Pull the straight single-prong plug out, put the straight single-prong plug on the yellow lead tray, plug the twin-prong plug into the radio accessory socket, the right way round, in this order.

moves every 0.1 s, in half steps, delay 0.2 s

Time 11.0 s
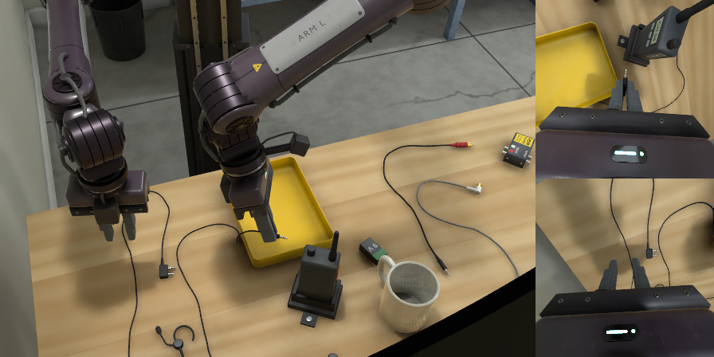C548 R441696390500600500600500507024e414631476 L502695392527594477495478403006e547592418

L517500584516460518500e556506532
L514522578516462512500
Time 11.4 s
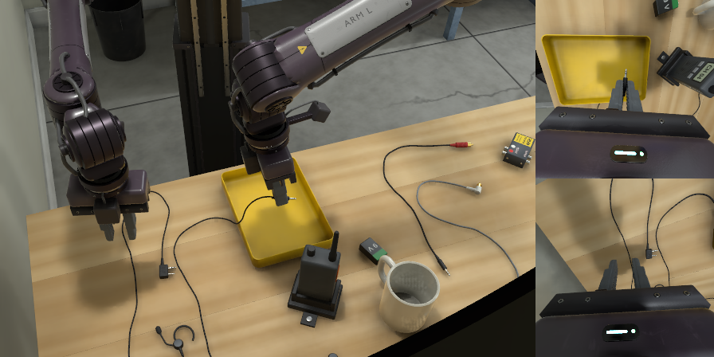C548 R441696391500600500600500507024e414631476 L506695413515599497531492405006e562594426

L505568524510484494500
L500560510507490487500
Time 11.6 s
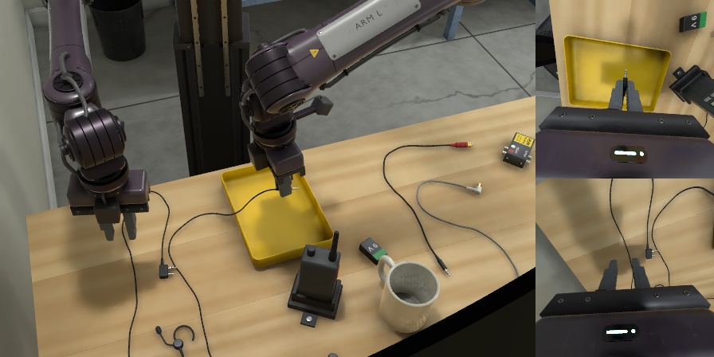C548 R441696391500600500600500507024e414631476 L508701419513599505543499409006e562598429

L499544504506494485500
L498530501
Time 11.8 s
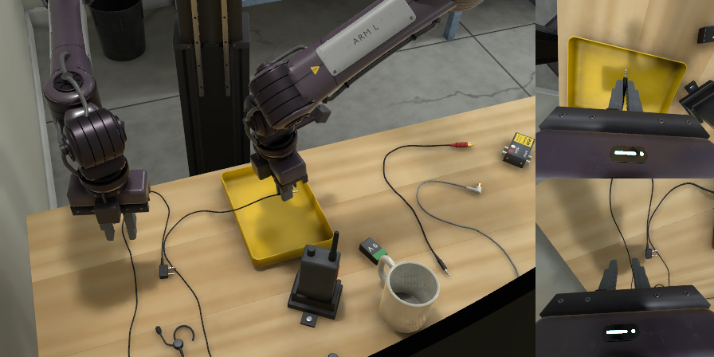C548 R441696391500600500600500507024e414631476 L508707421514599508546501411006e560600429

L500520502
L501510502500500500500
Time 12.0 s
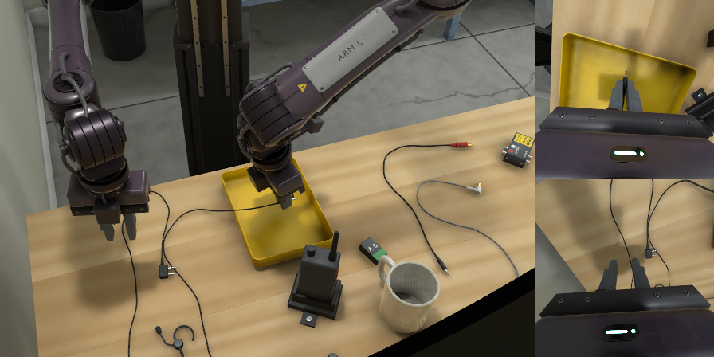C548 R441696390500600500600500507024e414631476 L508713421520597512549500413006e553604429

hold
hold
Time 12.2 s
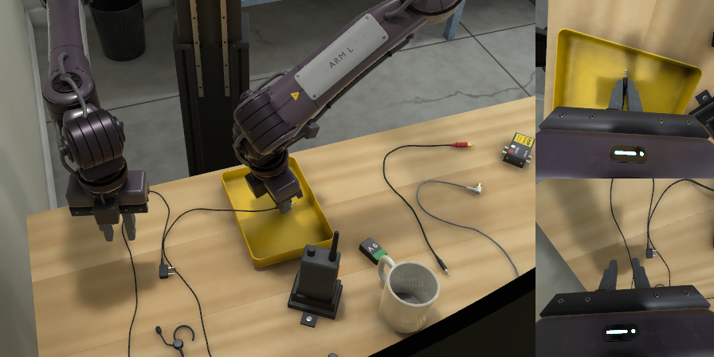C548 R441696390500600500600500507024e414631476 L508715421521597512549500413006e552605429

hold
hold
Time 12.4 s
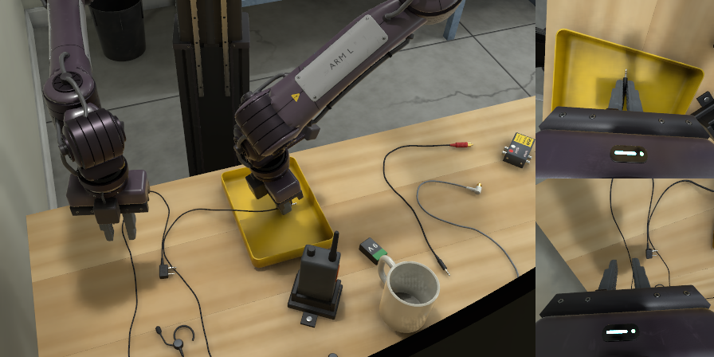C548 R441696391500600500600500507024e414631476 L508715421521597512549500413006e552605429

L500500502
L500500502500500500524
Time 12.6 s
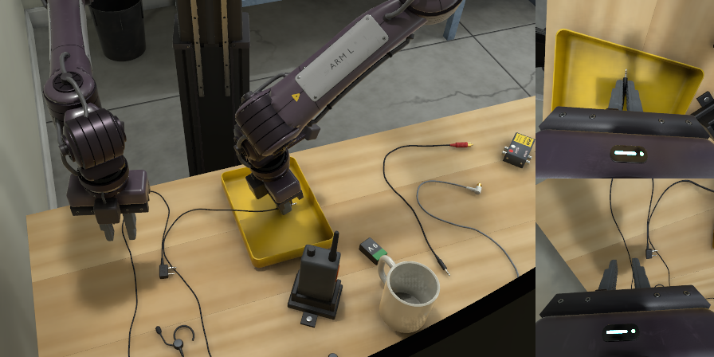C548 R441696391500600500600500507024e414631476 L508715421521597512549500413006e552605429

hold
hold
hold
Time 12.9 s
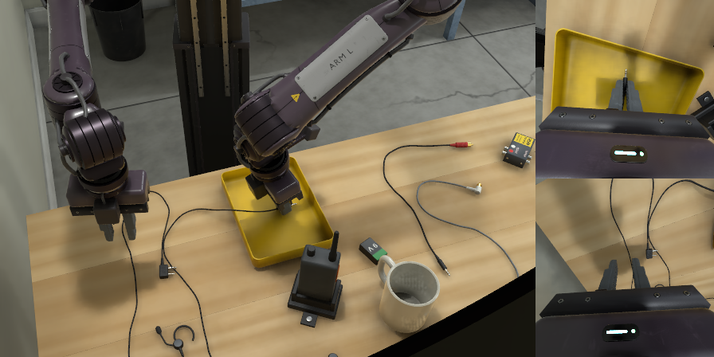C548 R441696391500600500600500507024e414631476 L508715421521597512549500413006e552605429

hold
hold
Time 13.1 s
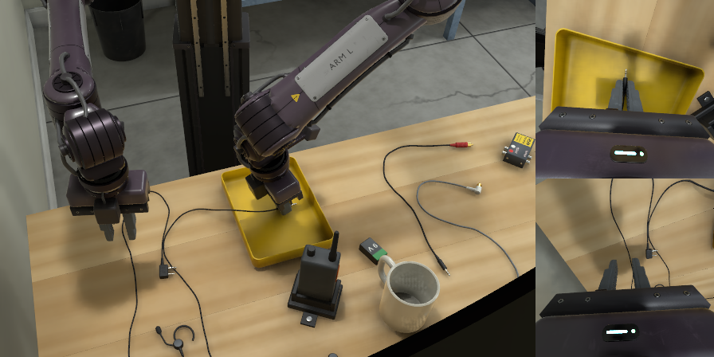C548 R441696391500600500600500507024e414631476 L508715421521597512549500413020e552605429

hold
hold
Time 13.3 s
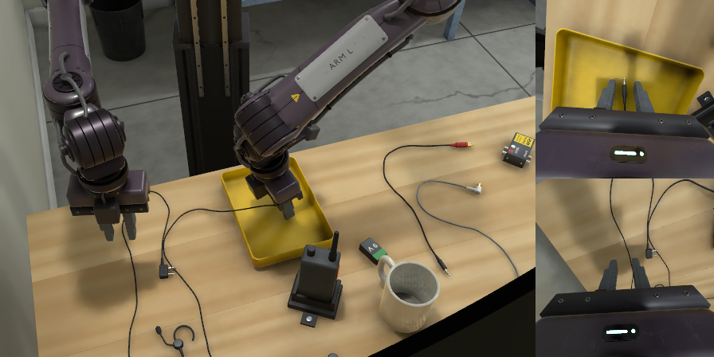C548 R441696391500600500600500507024e414631476 L508715421521597512549500413030e552605429

hold
hold
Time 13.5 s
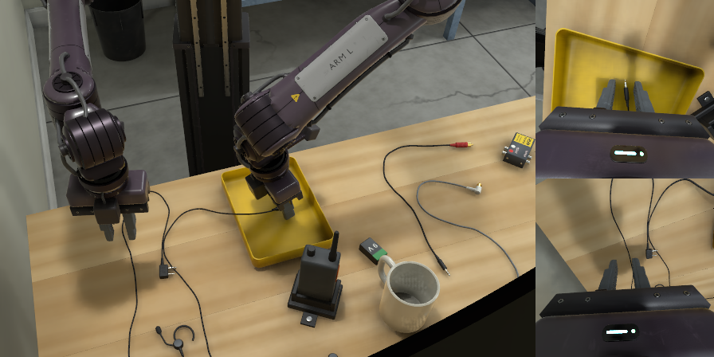C548 R441696391500600500600500507024e414631476 L508715421521597512549500413030e552605429

hold
hold
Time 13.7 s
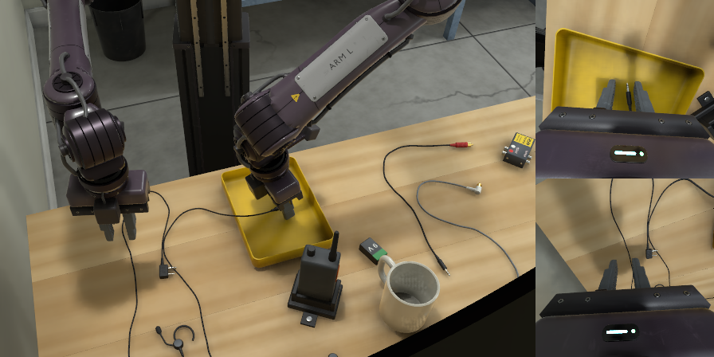C548 R441696391500600500600500507024e414631476 L508715421521597512549500413030e552605429

hold
R511512498493500504500 L500478502500500500503
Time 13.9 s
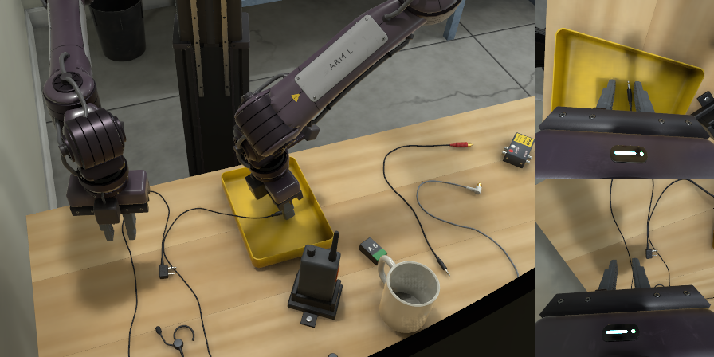C548 R441696391500600500600500507024e414631476 L508715421521597512549500413030e552605429

R526528496488498507500 L500454502
R541534500495494497500 L500428502e519468482
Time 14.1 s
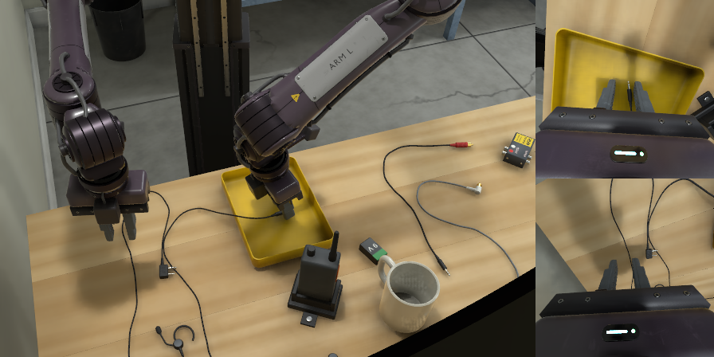C548 R441696391500600500600500507024e414631476 L508715421521597512549500413030e552605429

R552532504506494485500 L499414496500500502500e524448471
R551526512514494485500 L501418471504506519500e550438481
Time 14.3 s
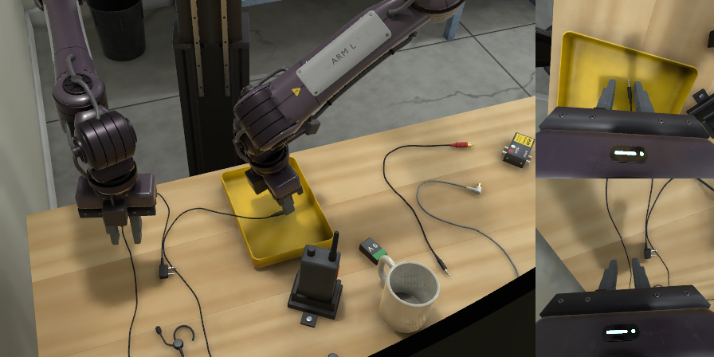C548 R445700390497600496600503509024e411631474 L508709421520597512549500413030e555601427

R537516519515496489500 L503430447508512537500
R521506515510498494500 L493438428509514547500
